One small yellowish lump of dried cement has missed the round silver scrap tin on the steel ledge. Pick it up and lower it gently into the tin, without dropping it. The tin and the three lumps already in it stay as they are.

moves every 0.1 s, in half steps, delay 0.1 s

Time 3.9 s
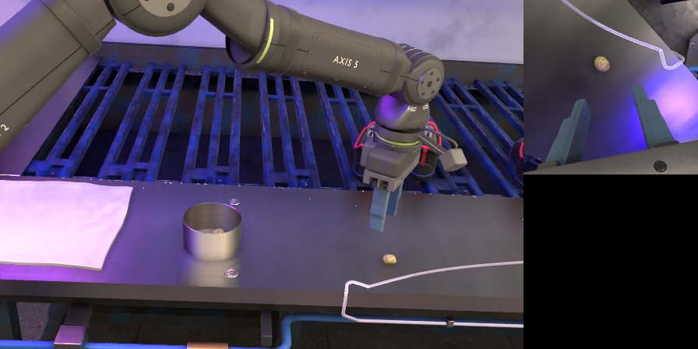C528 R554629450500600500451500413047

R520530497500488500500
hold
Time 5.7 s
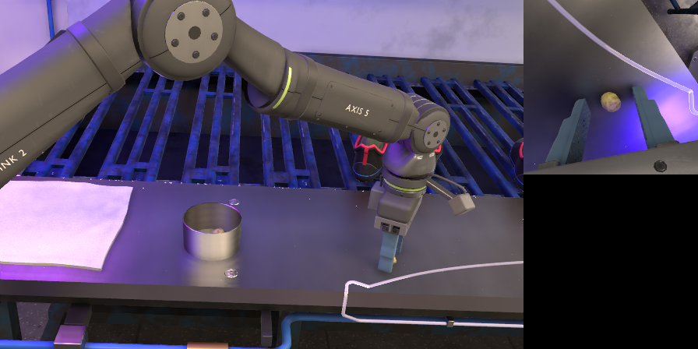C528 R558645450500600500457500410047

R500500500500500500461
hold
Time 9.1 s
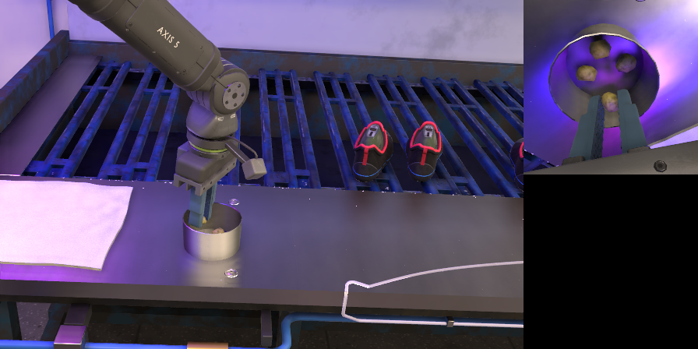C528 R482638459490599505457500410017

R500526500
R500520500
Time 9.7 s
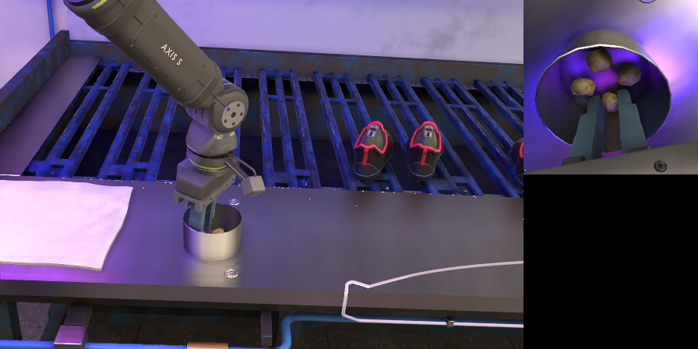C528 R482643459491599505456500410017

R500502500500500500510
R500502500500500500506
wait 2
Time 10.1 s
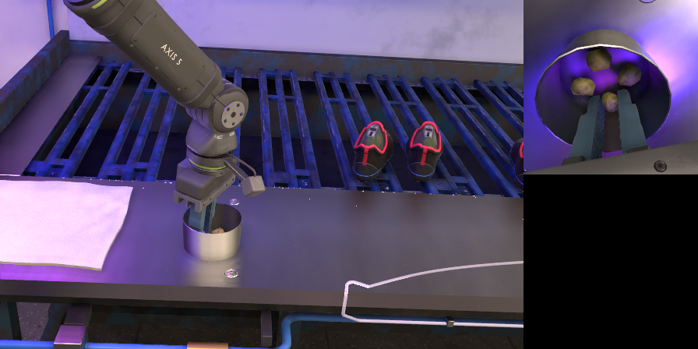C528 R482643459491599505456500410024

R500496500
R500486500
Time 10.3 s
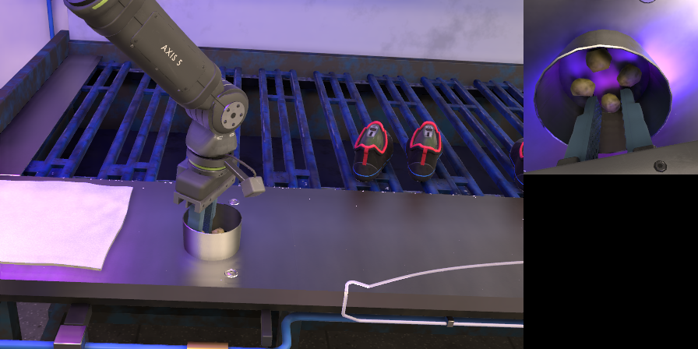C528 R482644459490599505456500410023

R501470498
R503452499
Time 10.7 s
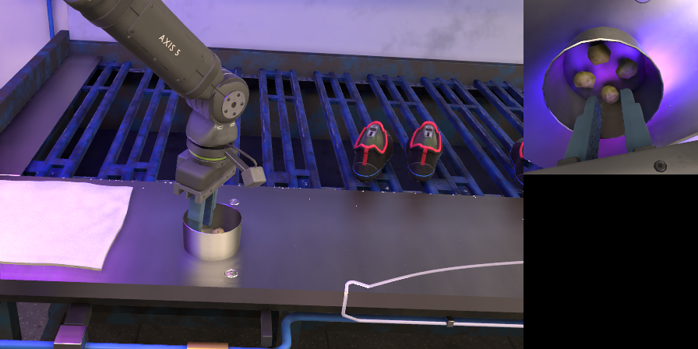C528 R482638459491599505456500410023

R506412497500500500540
R507422495500500500540
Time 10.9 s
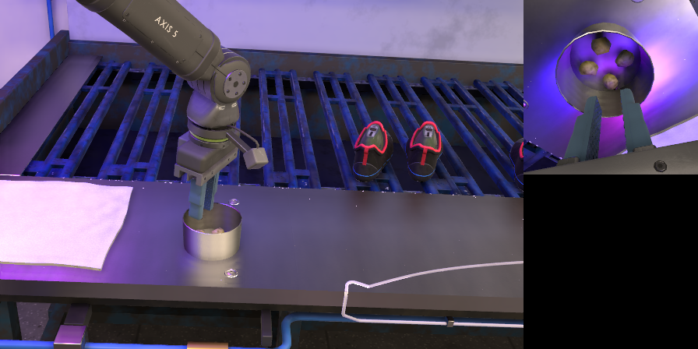C528 R483630459491599505456500410023

R506438497497500501540
R506454497497500501540
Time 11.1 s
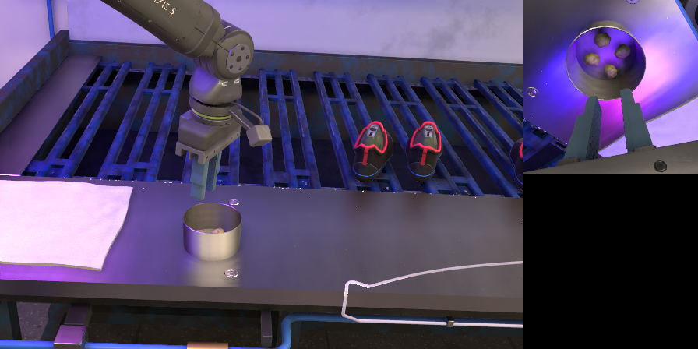C528 R484621458491599505456501410023

R503474499500500500540
R503488499500500500540
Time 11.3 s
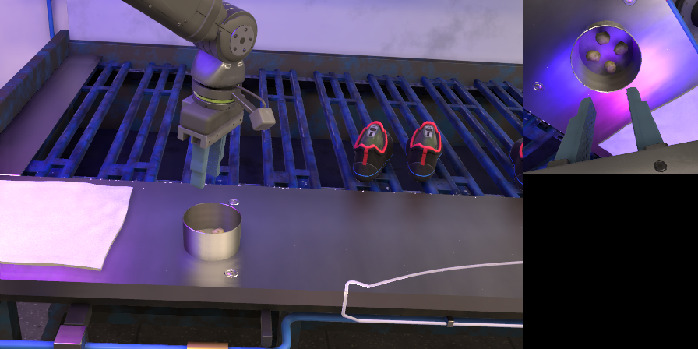C528 R484616458491599504456500410045

R500498500500500500540
R500502500500500500535
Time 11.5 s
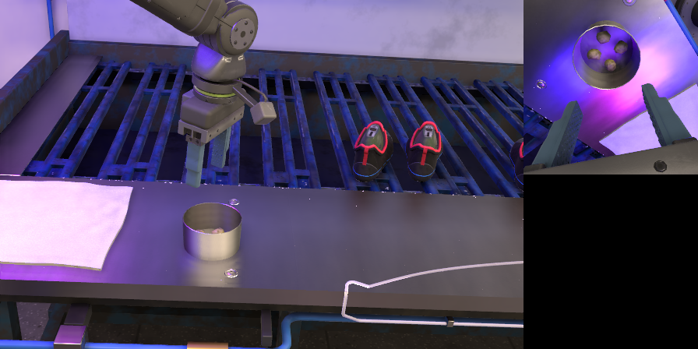C528 R484615458491599504456500410075

hold
hold
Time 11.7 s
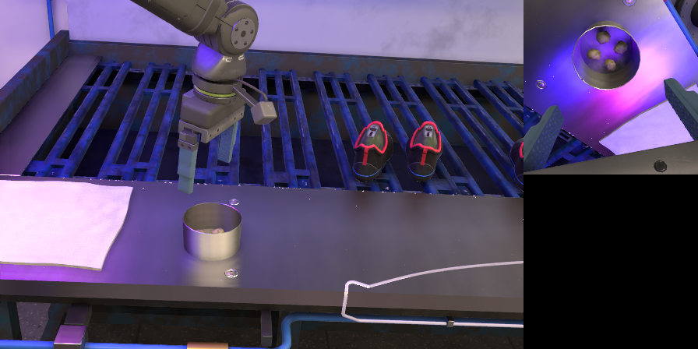C528 R484615458491599505456500410110

hold
hold
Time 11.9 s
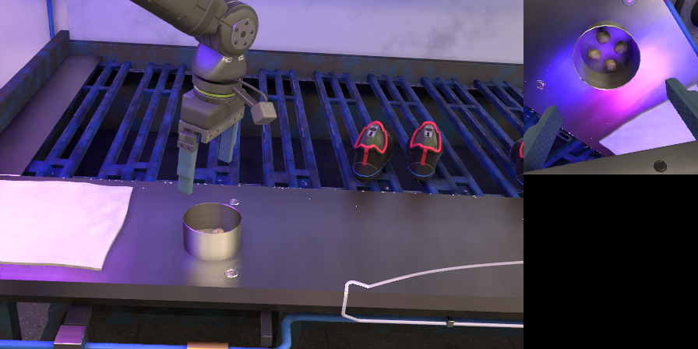C528 R484615458491599504456500410110

hold
hold
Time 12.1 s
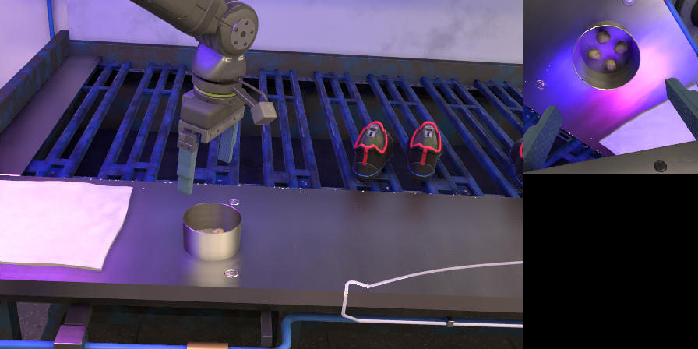C528 R484615458491599504456500410110

hold
hold
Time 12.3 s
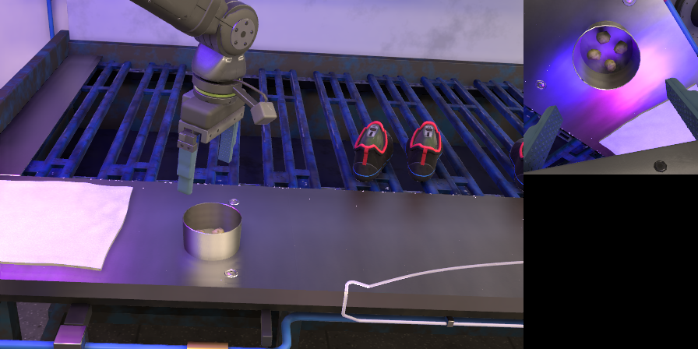C528 R484615458491599504456500410110

hold
hold
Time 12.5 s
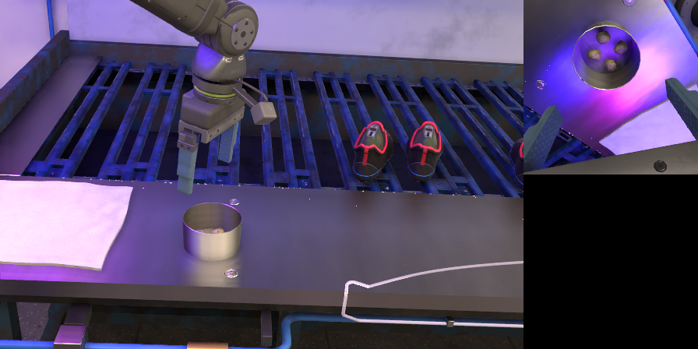C528 R484615458491599504456500410110

done
